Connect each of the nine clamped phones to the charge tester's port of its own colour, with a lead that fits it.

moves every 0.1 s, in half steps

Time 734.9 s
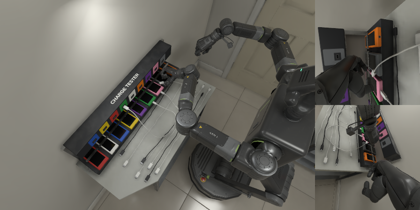C561 R566725464492598518407499462005t518532606i518562608m507544574r490541566l479539559e667691460 L505739422434571475535500406011t518471606i517435608m506456574r490460566l478461559e530696334

hold
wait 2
R499498496 L499496496
hold
hold
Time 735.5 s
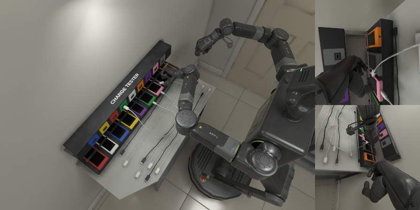C561 R566725464492598518407499462005t518532606i518562608m507544574r490541566l479539559e667691460 L505739422434571475535499406011t518471606i517435608m506456574r490460566l478461559e530696334

R499496496
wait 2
L496504498
L494514499
L493524500501498502500
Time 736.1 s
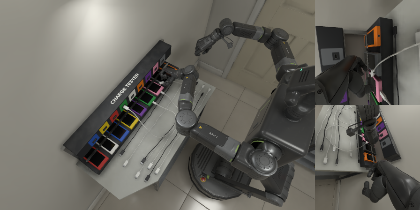C561 R566725464492598518407499462005t518532606i518562608m507544574r490541566l479539559e667691460 L504740422434571475535499406011t518471606i517435608m506456574r490460566l478461559e530697334

L496526501
L497524499
L500522500
R501498497 L502514499
